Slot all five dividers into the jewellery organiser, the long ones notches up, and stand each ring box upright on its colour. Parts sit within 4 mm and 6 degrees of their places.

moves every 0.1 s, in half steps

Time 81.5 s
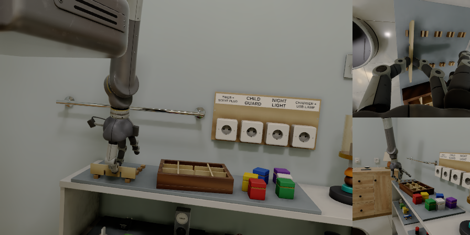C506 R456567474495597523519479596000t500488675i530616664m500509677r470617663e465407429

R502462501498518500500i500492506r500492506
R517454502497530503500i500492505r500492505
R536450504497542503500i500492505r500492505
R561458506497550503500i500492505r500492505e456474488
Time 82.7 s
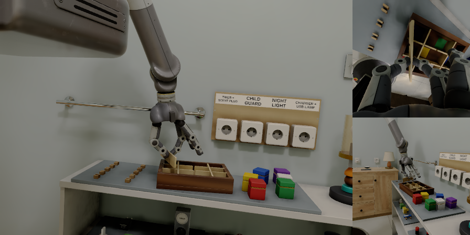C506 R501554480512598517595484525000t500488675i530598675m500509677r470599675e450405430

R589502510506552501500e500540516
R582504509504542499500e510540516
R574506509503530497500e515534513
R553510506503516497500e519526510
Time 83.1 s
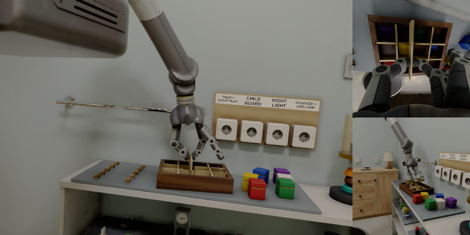C506 R518556482517597516598483496000t500488675i530598675m500509677r470599675e452414433

R531512503e518518506
R513506501
R502502500
hold
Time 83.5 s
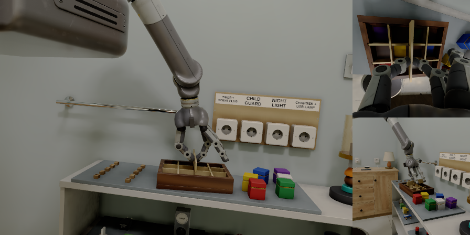C506 R521557482518597516598483496000t500488675i530598675m500509677r470599675e454416434

R500500500500500500500
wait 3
R500500500500500502500
R502502501
R502504501500500502500
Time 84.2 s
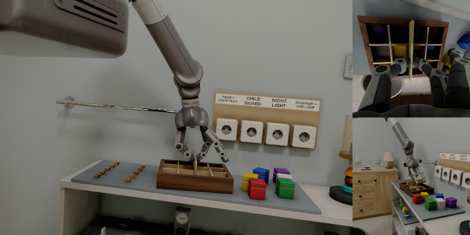C506 R521557483517597516599484496000t500488675i530598675m500509677r470599675e455416434

R500504500500500502500
R500506500
R500508500
R500510498
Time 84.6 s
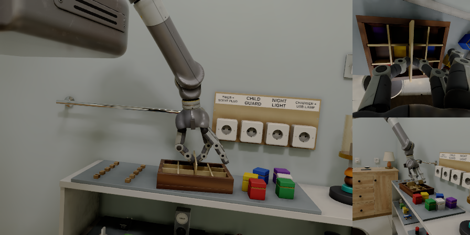C506 R521559483516597516599484496000t500488675i530598675m500509677r470599675e456417434

R499508494498500500500
R499506494496500501500
R500506500494500499500
R500508502492500500500
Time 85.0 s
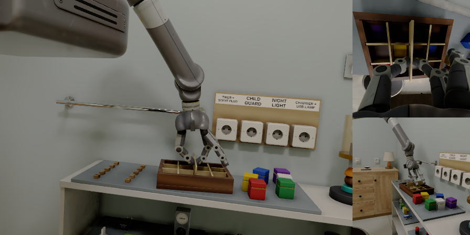C506 R521560482516598514599484496000t500488675i530598675m500509677r470599675e455420435

R500510502492500500500
R500510502494500499500
R500510502
R500510502498500500500
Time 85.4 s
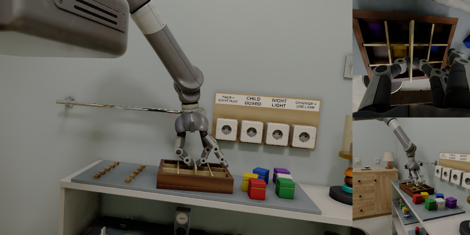C506 R521563482516598509599484497000t500488675i530598675m500509677r470599675e452425436

R500510502
R500512500
R500512500
R500510500
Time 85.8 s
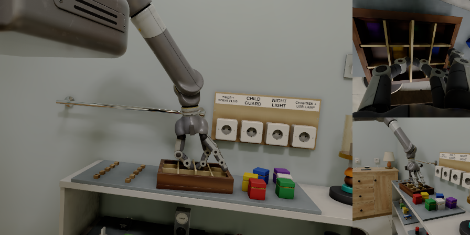C506 R521565483516598508599484497000t500488675i530598675m500509677r470599675e453427437

R500510500
R500512500
R500510500
R500508500t500518491m500471484
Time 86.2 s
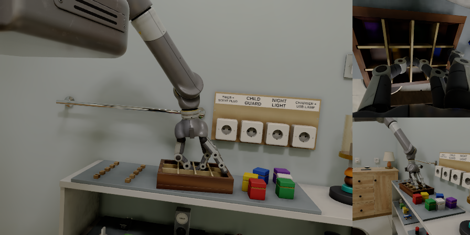C506 R521568483516598508599484497000t500488675i530598675m500509677r470599675e454429437

R500506500t500507497m500488495
R500504500t500499500m500501500
Rt500498500m500502500
Rt500497500m500503500
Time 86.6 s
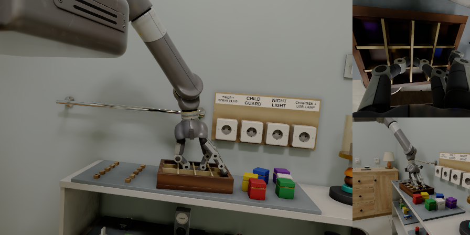C506 R521568483516598509599484497002t500486675i530598675m500512678r470599675e454429437

Rt500496500m500503500
hold
Rt500499500m500501500
R500488500
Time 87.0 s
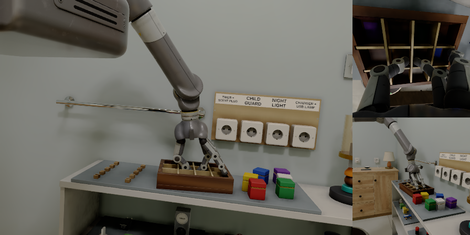C506 R521568483516598509599484497008t500483675i530598675m500514678r470599675e454429437

R500472500
R506462499502502500500t500499500i500511494m500502500r500511494
R514462497504502499500t500496501i500515491m500504500r500518488
R540462497508504500500t500488501i500515491m500513500r500518488
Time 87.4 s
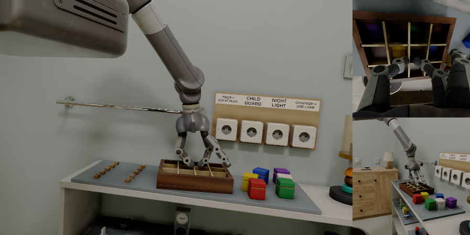C506 R523561482517598510599484496010t500483675i530606671m500515678r470608670e454423436

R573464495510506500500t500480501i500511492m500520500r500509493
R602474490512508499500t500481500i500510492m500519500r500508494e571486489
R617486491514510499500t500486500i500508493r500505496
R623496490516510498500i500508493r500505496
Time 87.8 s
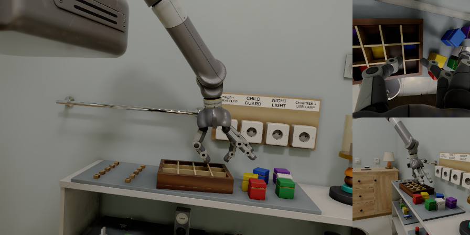C506 R543556481518597518598484488048t500464676i530619662m500535678r470617664e468420434

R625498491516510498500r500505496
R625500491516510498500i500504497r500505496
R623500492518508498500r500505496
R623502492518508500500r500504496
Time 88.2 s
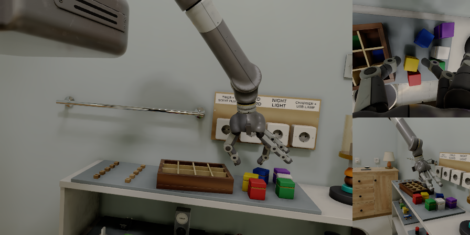C506 R570556480520594528597485480053t500461676i530625657m500537678r470621660e490424428

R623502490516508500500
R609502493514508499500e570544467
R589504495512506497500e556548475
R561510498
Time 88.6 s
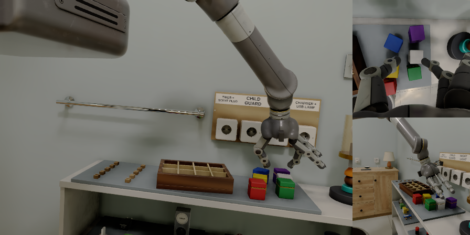C506 R594556478522591535595487473053t500461676i530625657m500537678r470624657e506434421

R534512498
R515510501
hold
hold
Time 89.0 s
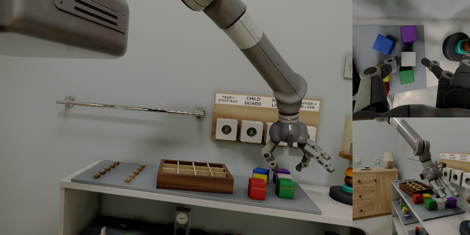C506 R599558478523590536595487473053t500461676i530625657m500537678r470624657e510439419

hold
hold
hold
hold
R494496483504494501500
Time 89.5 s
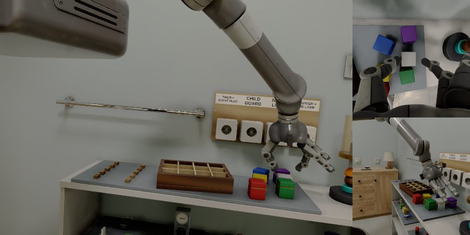C506 R598558478522590537596487473053t500461676i530625657m500537678r470624657e510438419

R487494464506488501500
R485492446508484500500
R480494443510484500500
R484502457506490499500
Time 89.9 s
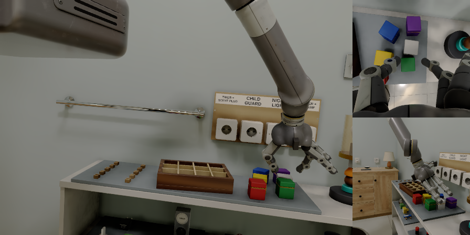C506 R595557467519587545598488483053t500461676i530625657m500537678r470624657e517427411

R488508476
R492508492
R499502496500500502500
R501500498
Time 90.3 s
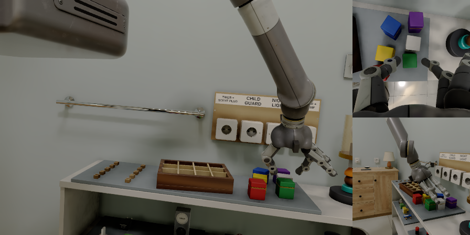C506 R594558465518587545598488484053t500461676i530625657m500537678r470624657e519425409

hold
hold
hold
hold
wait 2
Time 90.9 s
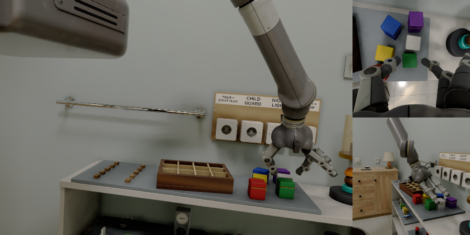C506 R594558465518587545598488484053t500461676i530625657m500537678r470624657e519425409

R500508500
R500518498
R500526498
R500526500
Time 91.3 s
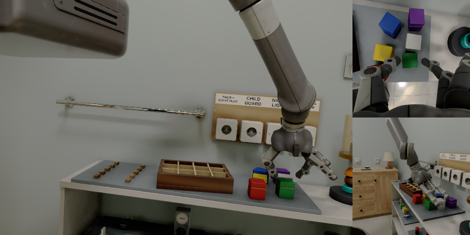C506 R594561465518587545598488484053t500461676i530625657m500537678r470624657e520428409

R500522500
R500516502t500504500m500496500
R500510500t500505500
Rt500505500m500495500
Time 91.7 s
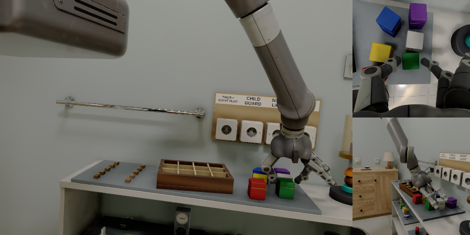C506 R594565465518587545598488484049t500463676i530625657m500535678r470624657e521431409

Rt500505500m500495500
R500500500t500505500m500496500
Rt500502499
Rt500507498i500497502m500490497r500496504
R500498500t500512497i500493506m500482495r500493506
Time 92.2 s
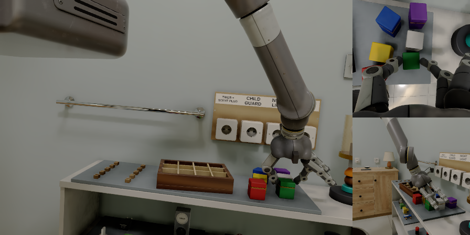C506 R594566465518587545598488484043t500466676i530624658m500532678r470624657e521431408

R500486500t500513496i500492507m500479493r500493506
R500470500t500514496i500492506m500479494r500492506
R498460500t500514496i500492506r500492506
R495456503i500492506r500492506
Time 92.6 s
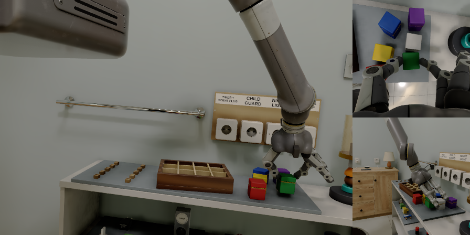C506 R594560465518587545598488484040t500467676i530614666m500531677r470615665e519427408

R476452512500498500500i500492505r500492505e472456513
R454448523500496500500i500492505r500492505e463448517
R425458540r500492505e455446519
R403474550498496500500i500493504r500492505
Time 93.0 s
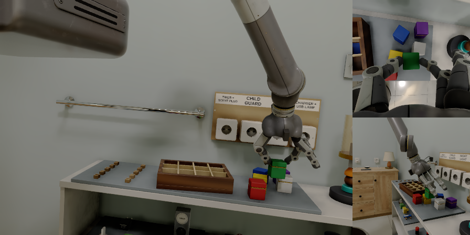C506 R584550470518587546598488485040t500467676i530606671m500531678r470606671e512416411

R390490557
R388498557500496500500
R386500558500494500500i500496502
R388500557
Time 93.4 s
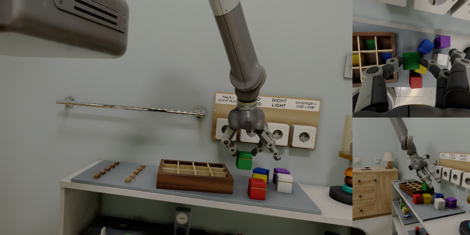C506 R560549482517587546599487489040t500467676i530600674m500531678r470600675e502408416

R388500557500496502500e443486528
R390502555500494502500i500498501
R403504550
R421506541500498500500
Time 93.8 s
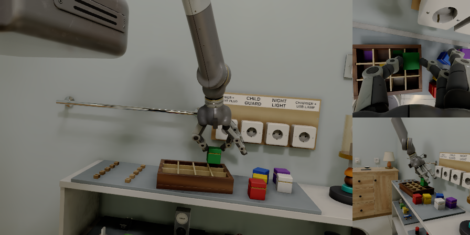C506 R536549494515587546599488492040t500467676i530598675m500531678r470600675e489406422

R447510527
R470512513
R489508505
hold
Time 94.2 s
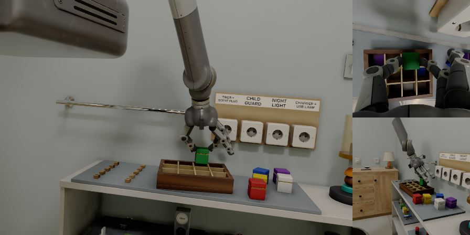C506 R528551498515587546599488492040t500467676i530597676m500531678r470600675e484408425

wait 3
R500500500
hold
hold
R500508500
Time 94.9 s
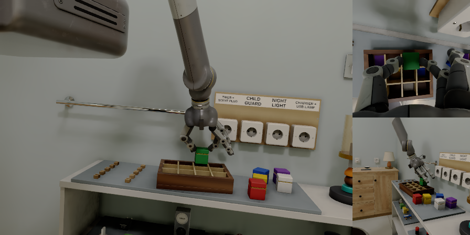C506 R528551498514587546599488492040t500467676i530597676m500531678r470600675e484408425

R500516500
R500524502
R500528502
R500530500
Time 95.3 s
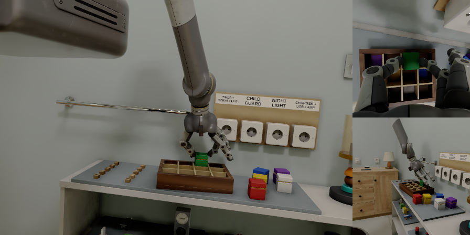C506 R528557498514587546599488492040t500467676i530597676m500531678r470600675e483412427

R500526500
R500524498
R500518500t500510498i500499500m500484496
R500512500t500503499m500495499
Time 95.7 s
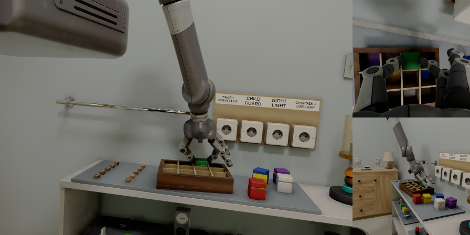C506 R528562498514587546599488492040t500467676i530597676m500531678r470600675e482417429

R500506500t500499500i500501500m500501500
Rt500498500i500501500m500502500
Rt500497500m500503500
Rt500496500m500504500
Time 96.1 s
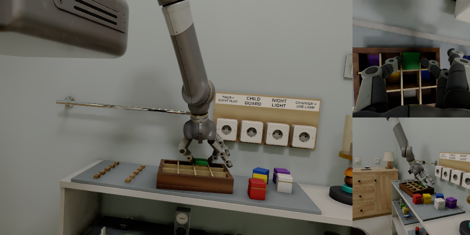C506 R528563498514587546599488492046t500465676i530598676m500534678r470600675e481418430

Rt500496500
Ri500505497r500505497
R500496500i500514491r500514491
R500484500i500516490m500501500r500519487
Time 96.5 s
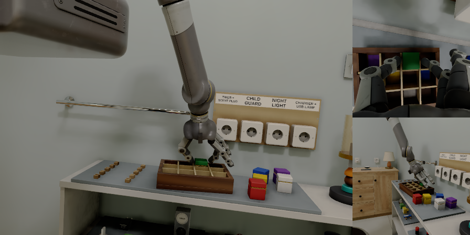C506 R528562498514587546599488492052t500462676i530605671m500536678r470607670e481418430

R502472500t500499500i500516489r500518487
R507464496498502500500i500514490r500512490
R520466489498506500500i500511491r500507494e531466474
R549470474496512501500i500508494r500504496e550470468
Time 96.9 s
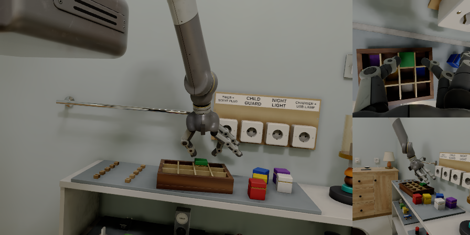C506 R531555496516588545599488489053t500461676i530621660m500537678r470622659e485411426

R574478458494516501500r500503498e561478463
R597484448496518501500e554490469
R605494440496520501500
R607498440496522501500
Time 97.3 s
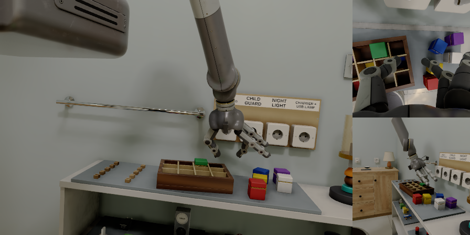C506 R553552485521589539596488475053t500461676i530625657m500537678r470625657e495409420

R606502442496522501500
R598510446496518501500
R584518454496512499500
R556526468498506499500
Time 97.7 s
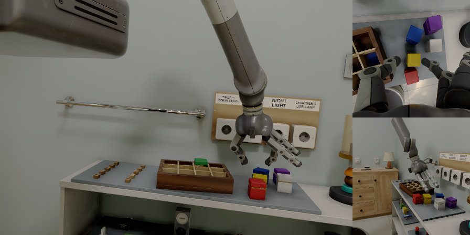C506 R573555474525591534593487464053t500461676i530624657m500537678r470625657e500415420

R529528485
R509518496
hold
hold
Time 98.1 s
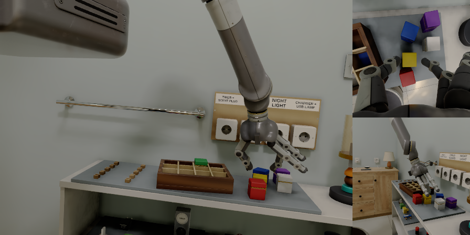C506 R575558472526591534592487464053t500461676i530624657m500537678r470625657e503419419

hold
R500500500
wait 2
R500508500
R500518500
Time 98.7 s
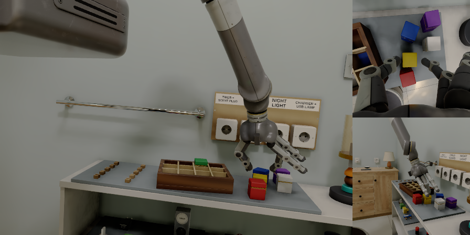C506 R575559472526591534592487464053t500461676i530624657m500537678r470625657e503419419

R500526500
R502526500
R500522500
R500516500t500504500m500496500
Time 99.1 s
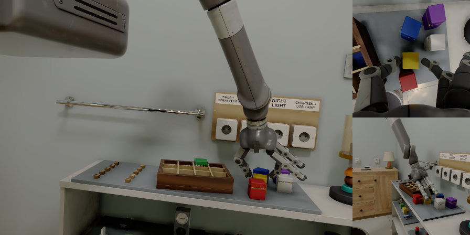C506 R575565473526591534593487464053t500461676i530624657m500537678r470625657e505423419

R500508500t500505500m500495500
R500504500
R500502500t500505500m500495500
Rt500505500m500496500
Rt500502500
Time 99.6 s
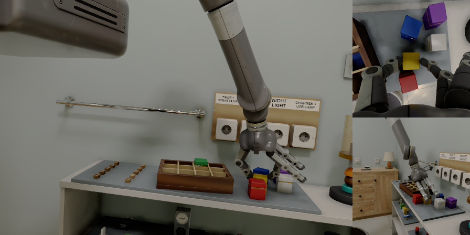C506 R575565473526590534592487464043t500466676i530624657m500532678r470625657e506424419

Rt500506498i500497502m500489497r500497503
R500498500t500511497i500493506m500481494r500493506
R500488500t500513496i500493506m500479493r500491508
R500474500t500514497i500492506m500479494r500492507
R500466500t500514496i500492506r500492506
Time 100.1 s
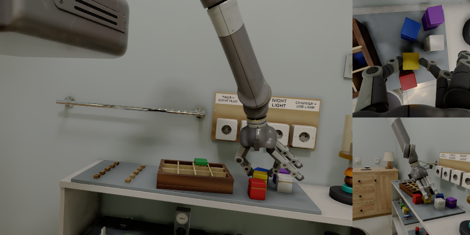C506 R575562473526590534592487464040t500467676i530616665m500530677r470616665e505422419

R498462500500498500500i500492506r500492506
R486456501500494500500i500492505r500494504
R468450505500490500500i500492505r500495504
R439456512499488502500
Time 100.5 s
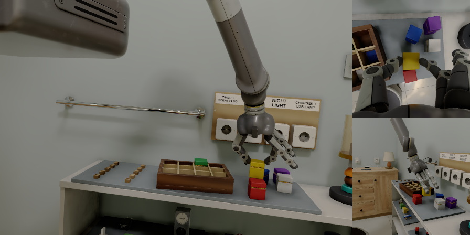C506 R570552473524590535594487469040t500467675i530606671m500530678r470609670e502413418

R412468519499486502500i500493504e463450500
R396482522500486500500e470454495
R392492521500486500500i500494503r500502499e483462490
R393498519500484500500e489470488
